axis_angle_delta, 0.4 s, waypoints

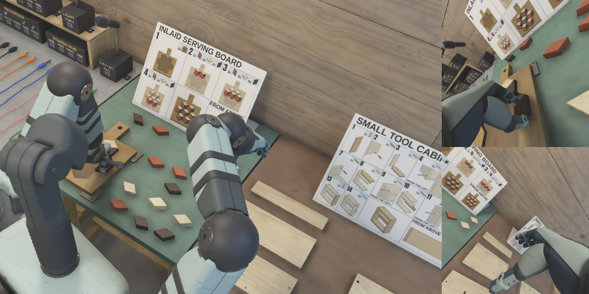R 504 -62 335, 0 0 -100, 100 0 0, 81, tips 13 -10 103, 18 89 104, 3 90 105, -11 90 102. L 402 353 35, 1 0 -100, -77 -64 0, 16, tips 13 -19 105, 13 -57 106, 5 -37 53, -9 -36 47. Base. Camera -114 -440 1145, 55 40 -73, 67 -73 10

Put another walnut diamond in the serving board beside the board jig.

right position: 0.0 0.0 0.0; rotation: 0.49 -0.87 -0.04 0.1
left position: -0.1 0.0 -0.1; rotation: -0.85 0.20 0.49 0.1; gripper: 0.1; thumb: 0.1 -1.0 -0.2; index: 0.1 0.9 -0.2; middle: 0.0 0.0 0.0; ring: 0.0 0.0 0.0
